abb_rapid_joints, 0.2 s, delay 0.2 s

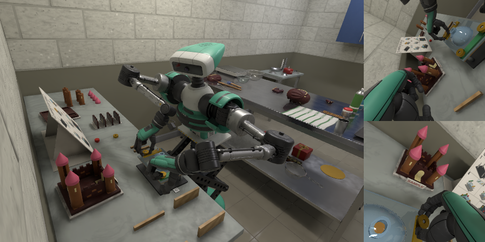R joints 120 8 -101 115 72 -94 120, 399 68 88, 0 -1 -100, 97 -24 1, 23, tips 15 28 125, 24 64 126, 6 67 127, -10 40 66, -21 39 59. L joints 104 82 -81 89 133 -74 -88, 519 366 187, 39 -13 -91, -4 99 -16, 16, tips 17 -26 107, 17 -69 108, 6 -44 74, -10 -40 66, -21 -39 60. Torso joints 205. Base. Camera 770 787 658, -55 -70 -45, -80 59 7
T_ROB_R: MoveAbsJ [119.7,8.3,-101.5,115.4,72.2,-93.5,120.4], vmax, fine, tool0;
T_ROB_R: g_MoveTo 23.1;
T_ROB_R: Set_thumb [14.7,27.6,124.9];
T_ROB_R: Set_index [24.5,64.4,126.0];
T_ROB_R: Set_middle [6.3,67.0,126.7];
T_ROB_R: Set_ring [-10.1,40.2,65.6];
T_ROB_R: Set_little [-21.3,39.4,59.2];
T_ROB_L: MoveAbsJ [103.9,81.6,-81.0,88.5,133.0,-74.3,-87.6], vmax, fine, tool0;
T_ROB_L: g_MoveTo 15.6;
T_ROB_L: Set_thumb [17.0,-25.6,106.6];
T_ROB_L: Set_index [17.0,-68.7,108.0];
T_ROB_L: Set_middle [6.4,-43.8,74.3];
T_ROB_L: Set_ring [-10.0,-39.9,65.8];
T_ROB_L: Set_little [-21.1,-38.8,59.7];
Set_torso [205.3];
Set_base [0.0,0.0,0.0];

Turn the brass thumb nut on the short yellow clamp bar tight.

T_ROB_R: MoveAbsJ [119.6,7.6,-101.3,114.9,72.9,-94.6,122.0], vmax, fine, tool0;
T_ROB_R: g_MoveTo 5.1;
T_ROB_R: Set_thumb [20.1,67.9,103.9];
T_ROB_R: Set_index [20.9,45.0,117.3];
T_ROB_R: Set_middle [5.1,45.4,114.8];
T_ROB_R: Set_ring [-10.2,40.2,62.7];
T_ROB_R: Set_little [-20.4,39.4,55.8];
T_ROB_L: MoveAbsJ [103.9,81.7,-81.0,88.6,133.0,-74.2,-87.6], vmax, fine, tool0;
T_ROB_L: g_MoveTo 15.5;
T_ROB_L: Set_thumb [16.9,-24.8,106.7];
T_ROB_L: Set_index [16.7,-68.7,107.9];
T_ROB_L: Set_middle [6.4,-43.8,74.4];
T_ROB_L: Set_ring [-10.1,-39.6,65.5];
T_ROB_L: Set_little [-21.4,-39.2,59.1];
Set_base [0.0,-0.1,0.0];
